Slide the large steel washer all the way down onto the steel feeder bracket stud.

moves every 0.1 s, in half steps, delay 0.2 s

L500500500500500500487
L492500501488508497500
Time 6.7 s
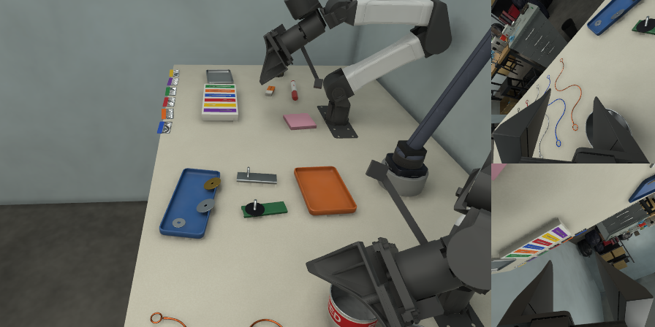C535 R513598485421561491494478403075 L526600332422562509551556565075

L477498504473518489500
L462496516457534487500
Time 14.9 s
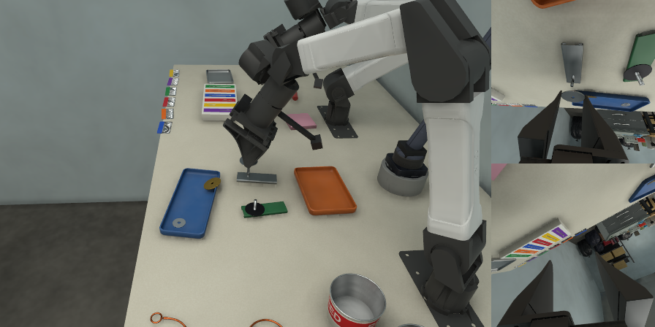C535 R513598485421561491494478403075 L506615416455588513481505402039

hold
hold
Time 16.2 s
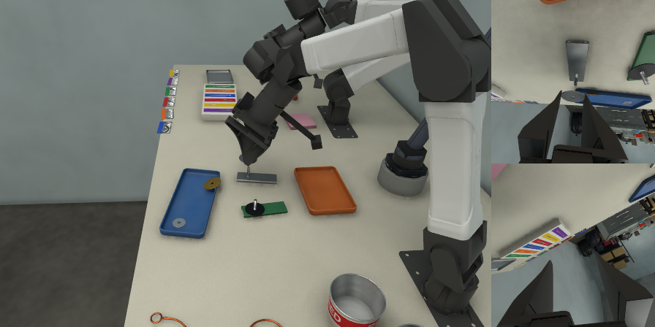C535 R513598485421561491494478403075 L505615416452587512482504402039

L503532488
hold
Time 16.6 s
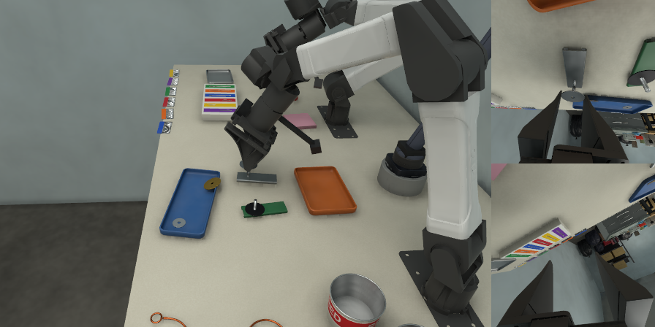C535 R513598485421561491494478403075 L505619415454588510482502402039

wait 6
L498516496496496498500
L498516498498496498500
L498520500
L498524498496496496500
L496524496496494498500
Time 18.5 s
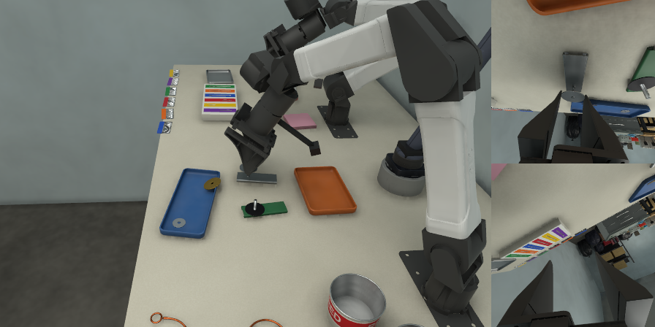C535 R513598485421561491494478403075 L505621415455589508487502401039

L502524498496502496500
L504520498496504496500
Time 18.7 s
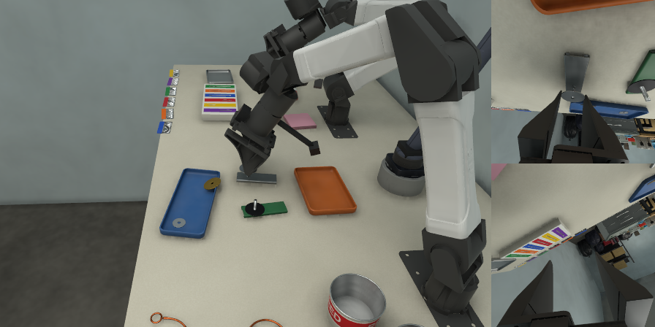C535 R513598485421561491494478403075 L505621415455589507490502401039

hold
hold
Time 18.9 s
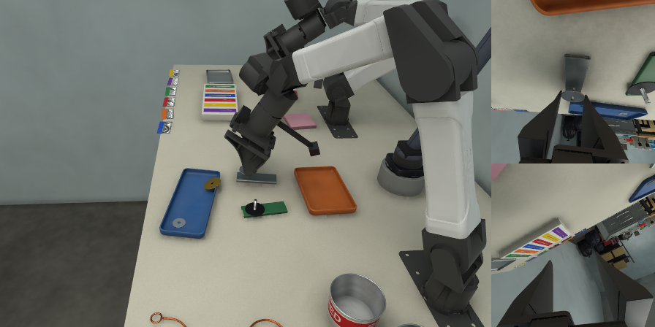C535 R513598485421561491494478403075 L505622415455589506490502401039

L500524502498502496500
L497530506500500496500
L497538508498500496500
L497542508499500494500
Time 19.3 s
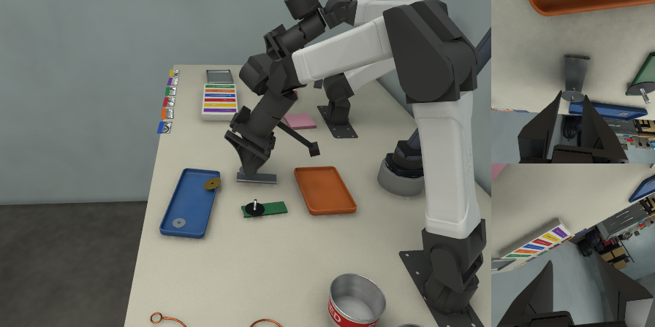C535 R513598485421561491494478403075 L506622415455589506490502401039

L497540508
L497534508
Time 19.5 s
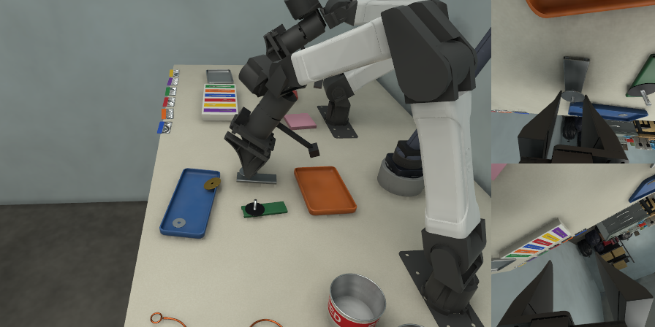C535 R513598485421561491494478403075 L506623415456590506490501401039

L497526506500500496500
L497522506
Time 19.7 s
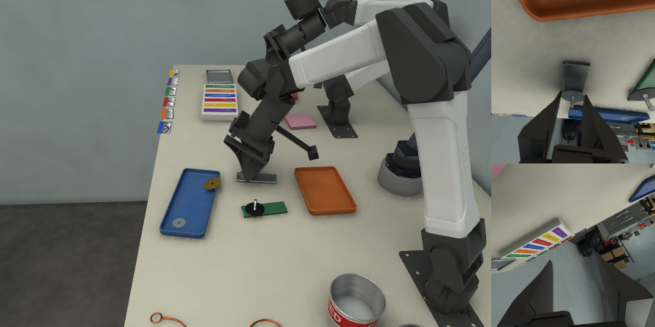C535 R513598485421561491494478403075 L506625415457590505490501400039

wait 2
L497522506500500496517
hold
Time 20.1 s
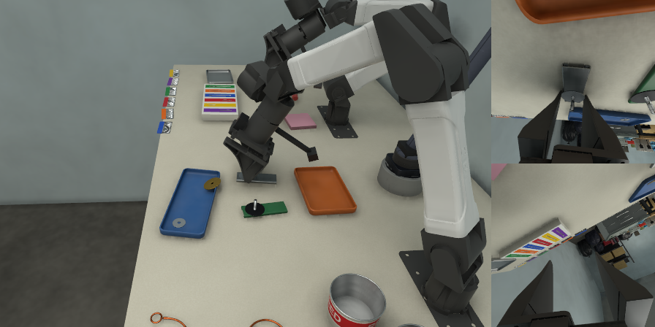C535 R513598485421561491494478403075 L506626416457590505490501401039

hold
hold
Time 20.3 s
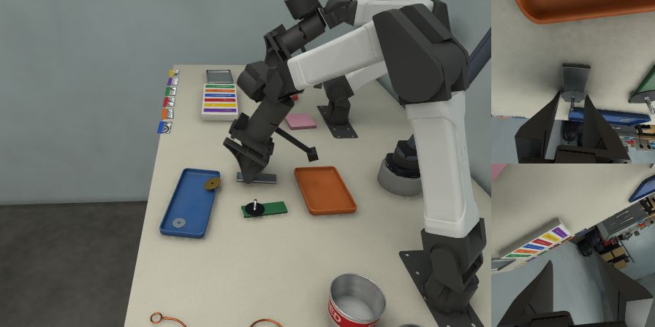C535 R513598485421561491494478403075 L506626415457590505490500401054

L502500504500498498500
L508464501500496500500
L518430500500496502500
L530400499502494504500
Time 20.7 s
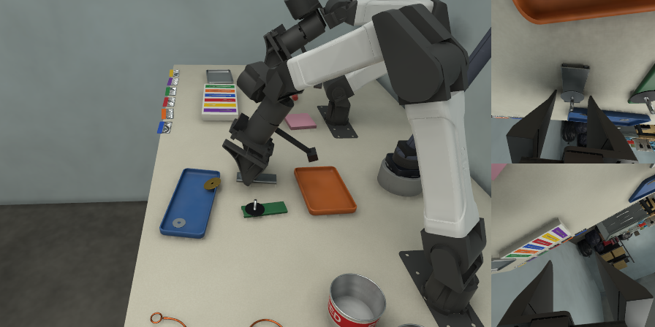C535 R513598485421561491494478403075 L506626415457590504490500401056

L551382496
L583378491501496508500
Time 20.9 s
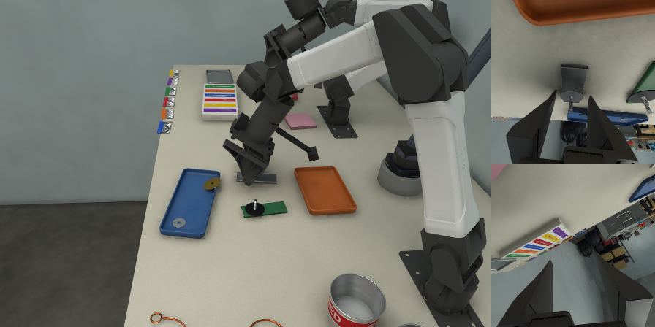C535 R513598485421561491494478403075 L506625415458591503491499400056

L600394487501498506500
L606422484500498504500
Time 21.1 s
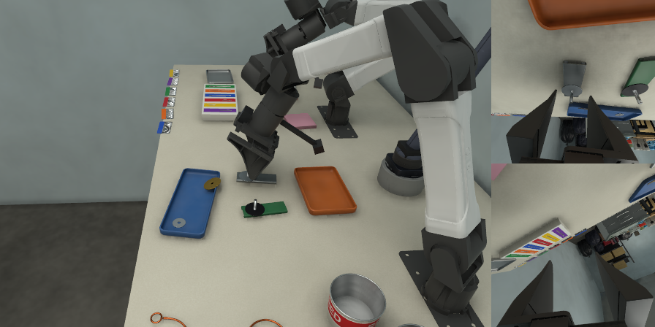C535 R513598485421561491494478403075 L509619415457590504491500400056

L593456478496498502500
L568486471
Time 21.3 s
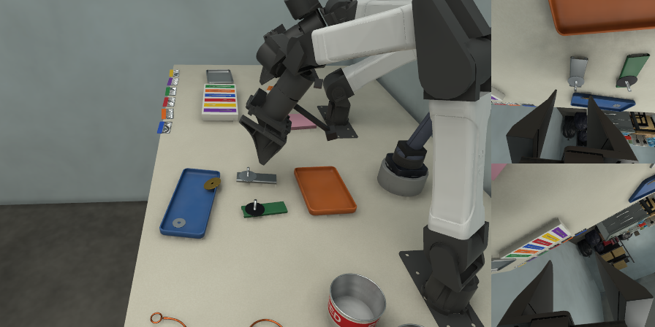C535 R513598485421561491494478403075 L515610417454589507490503401056

hold
hold
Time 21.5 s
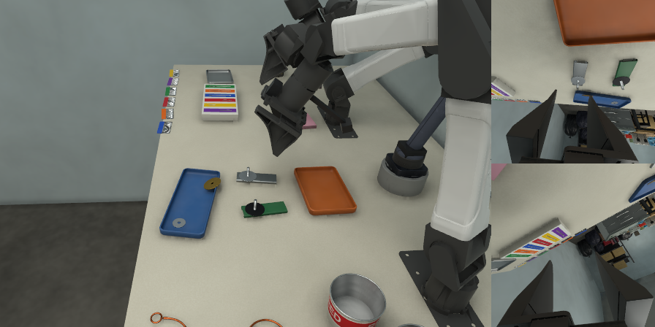C535 R513598485421561491494478403075 L523606416455589508489503401056

hold
hold
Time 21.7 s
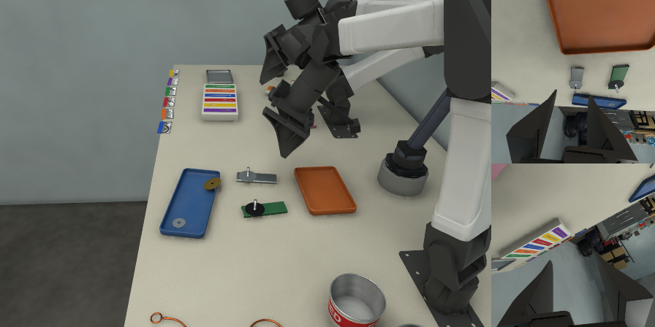C535 R513598485421561491494478403075 L524607415455589506489501401056

hold
hold
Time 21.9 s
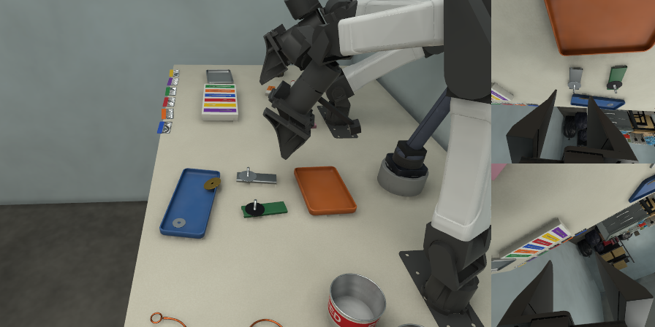C535 R513598485421561491494478403075 L524607415455589506490501401056

hold
hold
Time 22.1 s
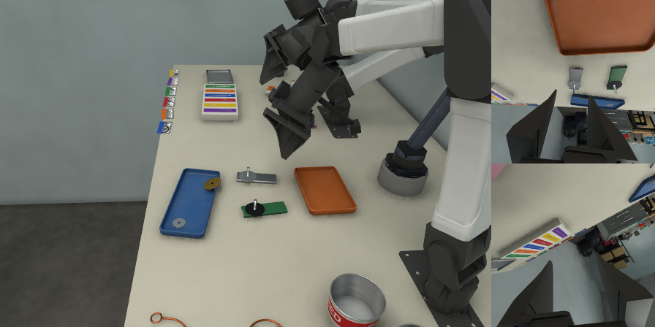C535 R513598485421561491494478403075 L524607415455589506490501401056

hold
hold
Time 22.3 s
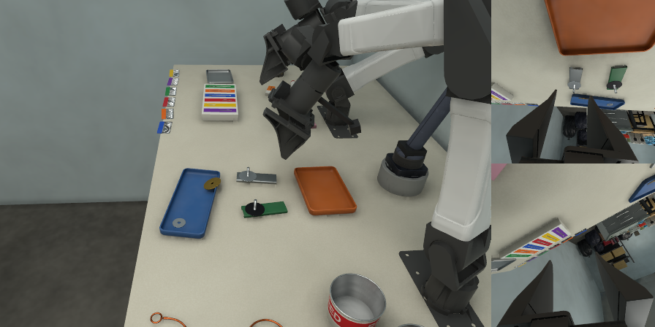C535 R513598485421561491494478403075 L524607415455589506490501401056

hold
hold
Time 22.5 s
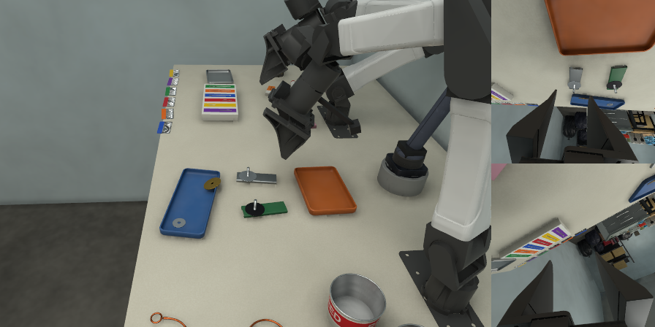C535 R513598485421561491494478403075 L524607415455589506490501401056

done
